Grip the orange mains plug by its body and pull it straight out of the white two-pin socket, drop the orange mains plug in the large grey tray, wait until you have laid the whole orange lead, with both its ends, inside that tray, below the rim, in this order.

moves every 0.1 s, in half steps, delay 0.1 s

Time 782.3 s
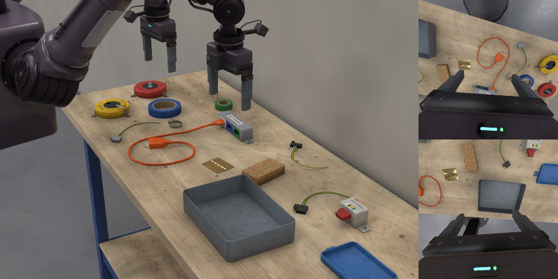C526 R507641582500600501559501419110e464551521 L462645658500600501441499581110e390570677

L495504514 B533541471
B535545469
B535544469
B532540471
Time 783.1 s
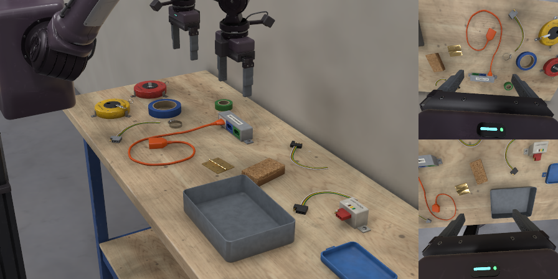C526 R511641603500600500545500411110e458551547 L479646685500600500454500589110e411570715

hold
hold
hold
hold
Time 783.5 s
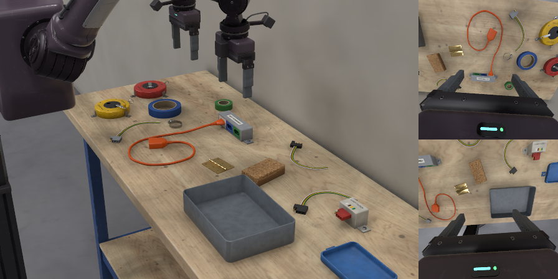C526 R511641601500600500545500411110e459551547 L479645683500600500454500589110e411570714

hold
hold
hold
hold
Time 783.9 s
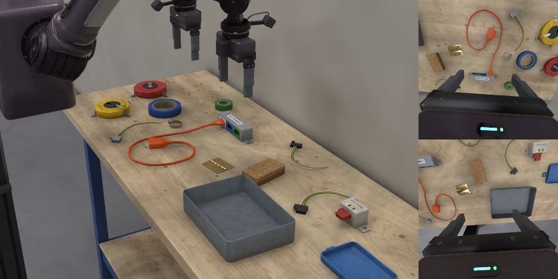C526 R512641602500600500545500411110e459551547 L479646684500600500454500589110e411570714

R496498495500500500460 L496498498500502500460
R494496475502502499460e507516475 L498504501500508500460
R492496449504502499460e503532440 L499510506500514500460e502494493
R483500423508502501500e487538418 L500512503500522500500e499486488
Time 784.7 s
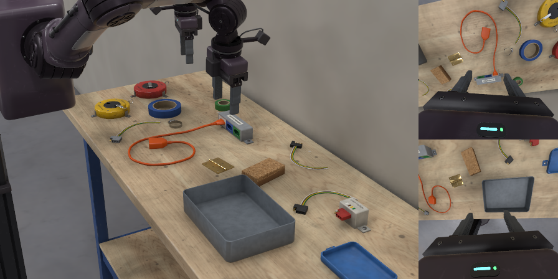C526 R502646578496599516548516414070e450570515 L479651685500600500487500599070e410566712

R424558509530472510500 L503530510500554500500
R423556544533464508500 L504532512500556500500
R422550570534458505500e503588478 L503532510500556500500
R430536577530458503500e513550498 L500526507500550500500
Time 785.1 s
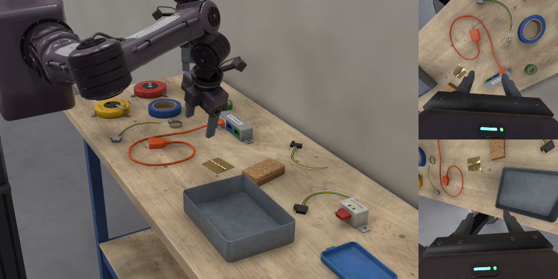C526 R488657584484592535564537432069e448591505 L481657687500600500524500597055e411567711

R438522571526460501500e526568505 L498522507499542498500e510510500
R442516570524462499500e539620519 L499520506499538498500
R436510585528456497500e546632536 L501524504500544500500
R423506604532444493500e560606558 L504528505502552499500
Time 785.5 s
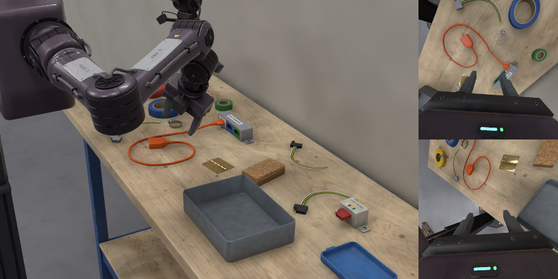C526 R475662601471584547580547464069e454609506 L481663688500600500555500583053e412568711

R413498611532436489500e568574572 L502530509500556500500
R410490611531434485500e573548583 L500530510500558500500e514522505
R409488602528434484500e572524591 L500530510499558498500e514528509
R407490593525434484500e573502598 L502532509499558498500e514526505
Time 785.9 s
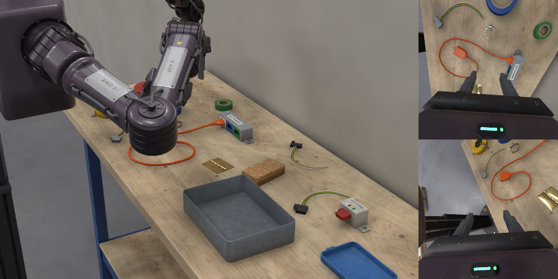C526 R454662628453575546588540525069e472627526 L482671690500600500588500547053e415572711

R411494581523436481500e567486604 L503532508500558500500e514528502
R412498570520436480500e560474612 L502530506500558500500e514528502
R418504561517438480500e551460616 L502530506502558499500e512528503
R423514554513442478500e541446619 L502530509502558499500e512532506
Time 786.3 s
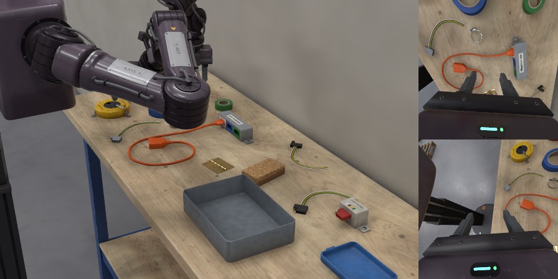C526 R435662644445577531569521570069e485622550 L484678691500600500600500504053e417577712

R432524546509444476500e529444623 L500530507500558500500e512528503
R441534541505446474500e514440624 L500532507499560498500e512528503
R455544536504452472500e500448622 L503532508499560498500e511528502
R469552533503456470500e488464616 L502530506500558500500e511532502
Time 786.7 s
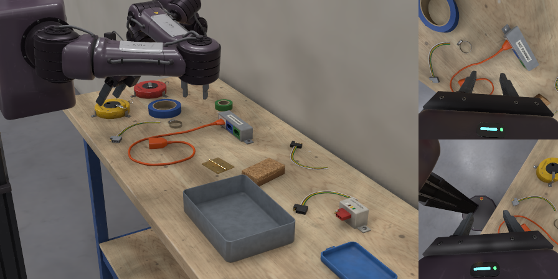C526 R422670653452587513537506593069e489609578 L485685693500600500591500460053e419583714

R487558532500458470500e476460609 L502530506500556500500e512528499
R502564533498462467500e467454604 L504528505500554500500e512528499
R523568538500466463500e461466596 L502524503502550499500e510524497
R542568543500470463500e459480583 L500522503502544499500e509522498
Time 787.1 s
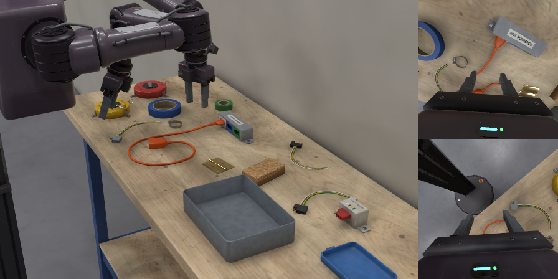C526 R422682660469595501511502599069e484602597 L486691695500600500571500429053e421587714

R552558544502476466500e461486569 L502518503500536500500e506520498
R554544540503480470500 L501516502500528500500e508518497
R547530533504486475500 L500510500500522500500e506510495
R536518525503492480500 L499506498500514500500e505504494
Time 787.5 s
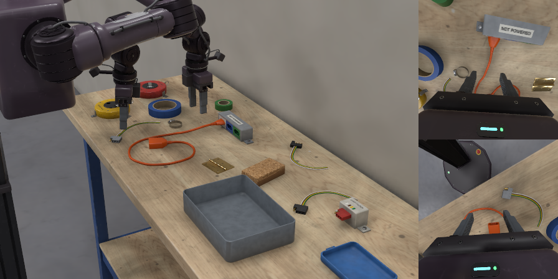C526 R433694670493600499493501600069e476598612 L486695696500600500550500413053e422591714

R522508513503496490500 L499502498500508500500
R507502502502498496500
R500498497
hold
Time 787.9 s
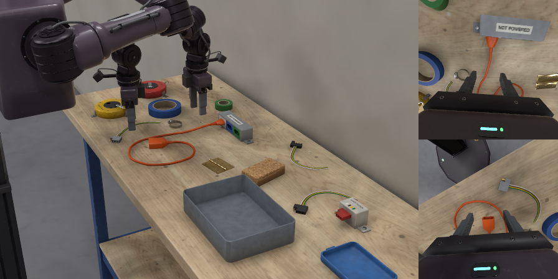C526 R437696673500600500490500599069e473598616 L486696696500600500545500411053e422591714

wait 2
R498500497 L498498497
R496498495 L496496495
R496498495
L498498497
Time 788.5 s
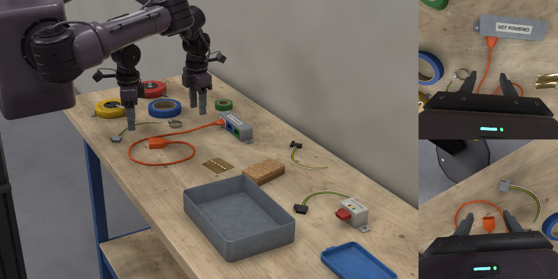C526 R437696673500600500490500599069e473598616 L486696696500600500545500411053e422591714

hold
hold
R517510500500500500495 L518510507502500499497
R537522500 L539524516e525544479
R554532500 L554534522500500500500
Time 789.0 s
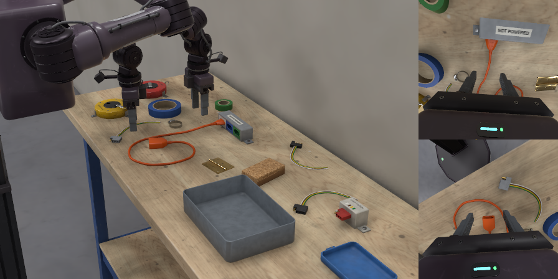C526 R439698673501600500490500599069e473598616 L489697697500600500545500411053e423592713

R560538500501502502500 L559538526
R552536499 L549536519500500497500e530562453
R536530498 L528532511e519562466
R519528499 L510532507e515554469
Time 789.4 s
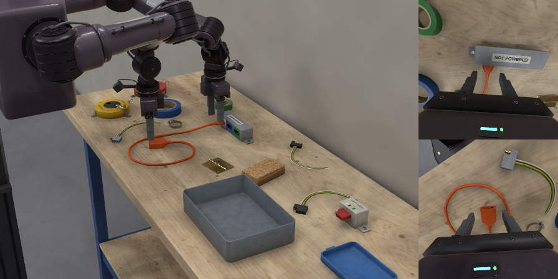C526 R452707673499600500491500600064e476602612 L501707702500600500545500411050e431607703

R508528501 L505532504e512544469
R503530500 L505522504
R499526498 L508510504
R499514498
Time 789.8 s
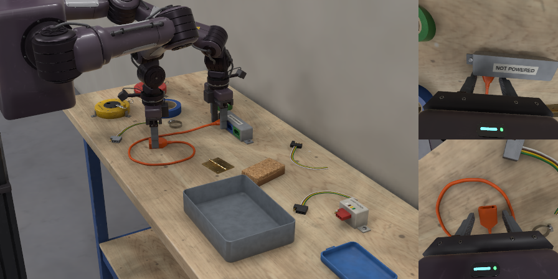C526 R453713674500600500491500600064e476606613 L503712704500600500546500411050e432613699

hold
hold
R502500499500500500460 L503498500500498500460
R500500497500500500460 L503498500500498500460
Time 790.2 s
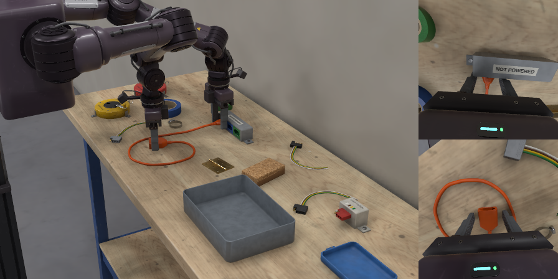C526 R453714674500600500490500600064e475607613 L503712704500600500546500411050e433614697

R500498497500500500460 L501498502502500499460
L501498504502500499460
L503496500499498498490
R499500498500500500460 L503496500500498500490
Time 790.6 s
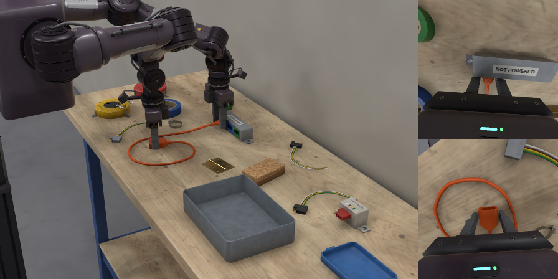C526 R453714673500600500490500600043e475607613 L503712704500600500546500411034e433614698

R499500498500500500490 L503496500502500499490
R499500498500500500490
R499500498500500500490
hold
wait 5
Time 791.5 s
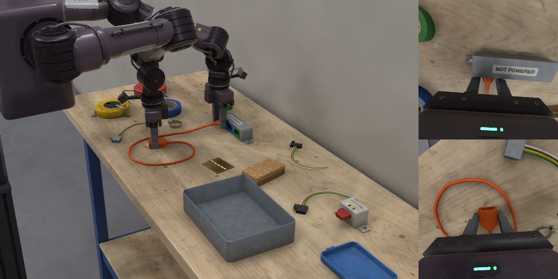C526 R453714673500600500491500600042e475607614 L503712704500600500546500411034e433614697

L497498500
L493498498
L488498494
L484496492
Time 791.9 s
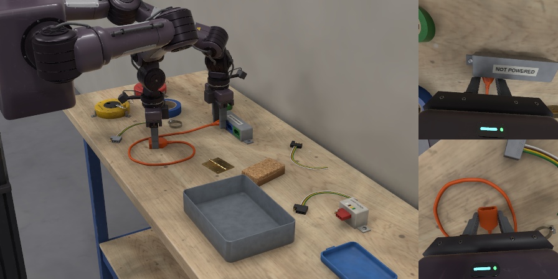C526 R453714674500600500491500600042e475607614 L503712704501600501546500411034e432613700

L479496488
L477496485
hold
hold
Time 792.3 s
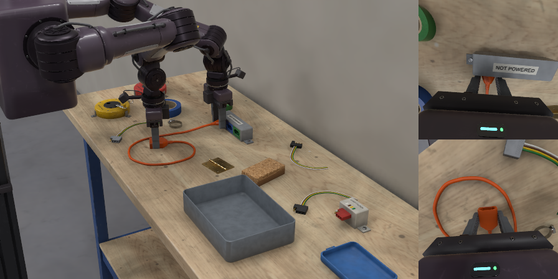C526 R454714674500600500491500600042e475607613 L502712703502600501546500411034e431611703

hold
hold
L479498488
L475498486
hold
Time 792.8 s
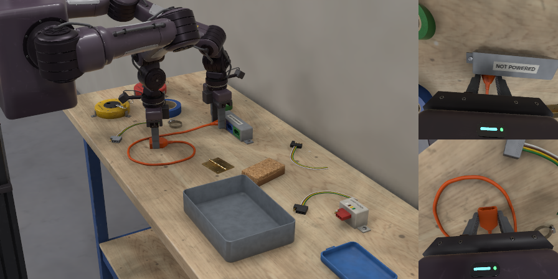C526 R454714674500600500491500600042e475607614 L501712703502600501546500411034e430611704

hold
hold
hold
hold
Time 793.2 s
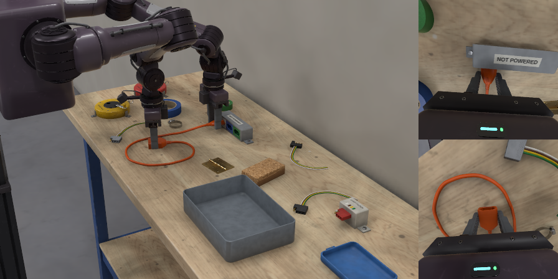C526 R453714673500600500490500600042e475607614 L499712702501600500546500411034e430611704

L496498498500500500514
L496498498500500500507
hold
hold
hold
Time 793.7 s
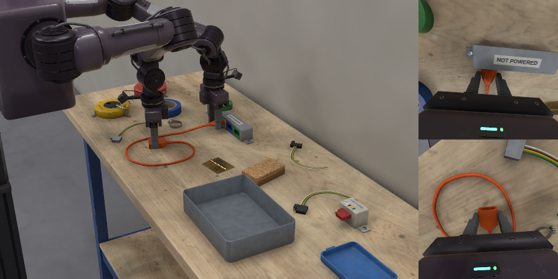C526 R453714673500600500490500600042e475607614 L499712702501600500546500411044e430611704

hold
hold
L503498500
L507498502
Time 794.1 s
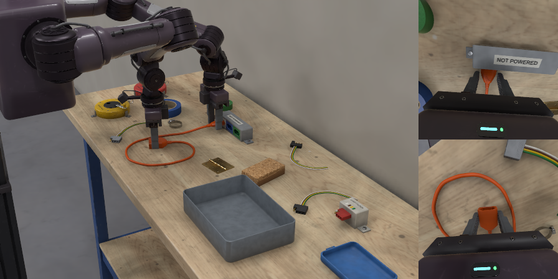C526 R453714673500600500490500600042e475607614 L499712702501600500546500411041e430611703

L508498504
L508498504
L504498502
hold
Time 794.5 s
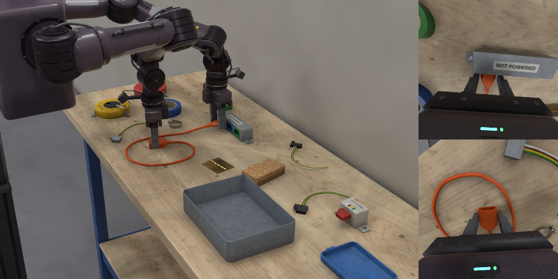C526 R453714673500600500490500600042e475607614 L502712703500600500546500411041e432612700

hold
L496498498500500500460
hold
hold
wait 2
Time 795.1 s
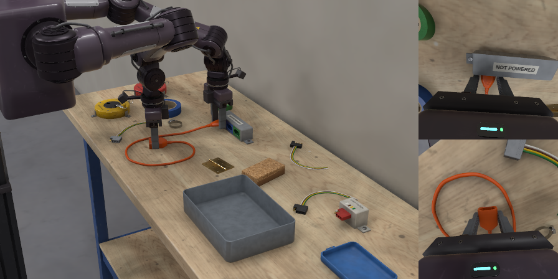C526 R453714673500600500490500600042e475607614 L502712703500600500546500411035e432612700

hold
hold
R495492496 L489498496
R490484493 L480498490
R487478492 L476498488
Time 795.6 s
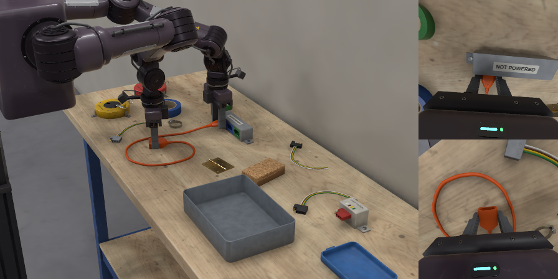C526 R453713673500600500491500600042e476606613 L501712703500600500546500411034e431611703

R484476492 L476498488
R487478492 L476498488
R490482493 L478498487
R492490493 L485498493
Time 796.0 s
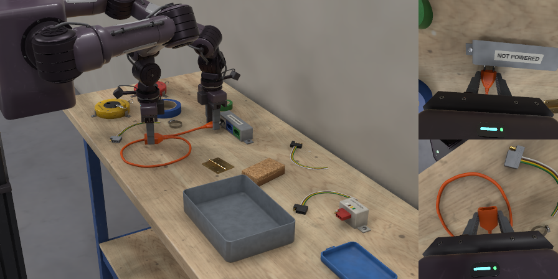C526 R450708672500600500490500600042e476604612 L496712700501600500546500411034e428610708

hold
L498498497
hold
hold
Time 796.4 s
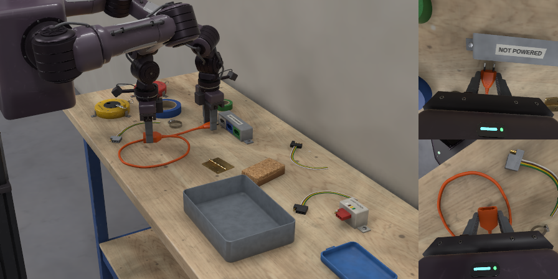C526 R450708671500600500491500600042e476604612 L495712700500600500546500411034e428609708

hold
R497488500 L496490498
R499474498502502499500 L496480498
R499456498 L497466500
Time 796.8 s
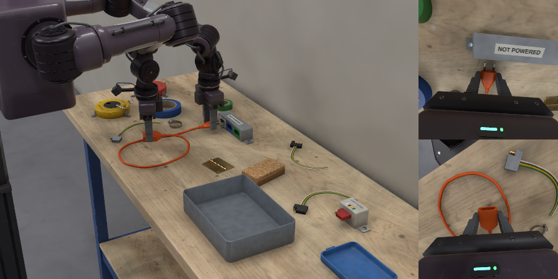C526 R449706672500600500491500600042e476603612 L495711700500600500546500411034e428609708

R499442496500500500500 L496456498
R501430494500496500500e504456485 L497444500500498500500
R503420490500492500500e503448480 L499438498
R507414485500482500500e503442473 L500434500498496501500
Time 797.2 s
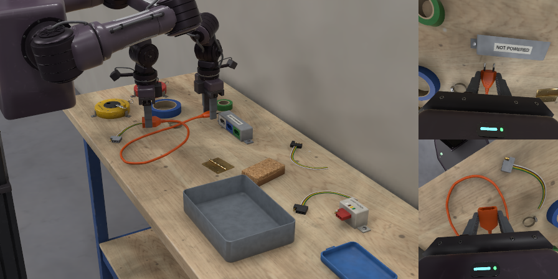C526 R450690671500600501488499599042e477593608 L495699700501600500546500411034e426602711

R512414476498472501500e495424469 L500436503500494503500
R518418467497460500500e495422459 L500438507501494502500
R523426461499452498500e499438451 L500442507500492500500
R528438454500444500500e503452443 L498452507500490500500
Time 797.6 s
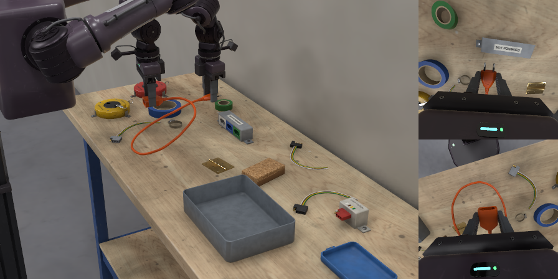C526 R453674666500600500465500594042e477580601 L496687701500600500550500413034e425596711

R534452452500436500500e503460440 L496464508500488500500e499480496
R543470451500430500500 L493478508500488500500e499482496
R549482452500426500500 L489486506500488500500e497488500
R554488452499422498500 L486490501500486500500
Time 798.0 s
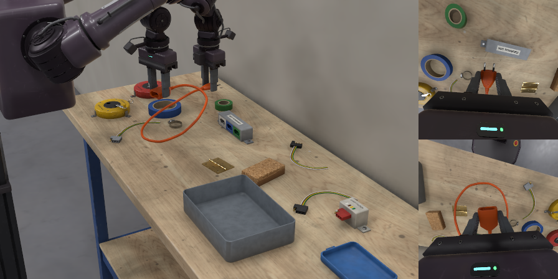C526 R463665654500600501419499559042e478570585 L495680703500600500559500419034e423590712

R557490456499420498500 L482492496500486500500
R560490460500418500500 L478492491500486500500
R562490466500418500500 L477492485500486500500e494490505
R563490474499420498500 L476492481501486502500e494482499
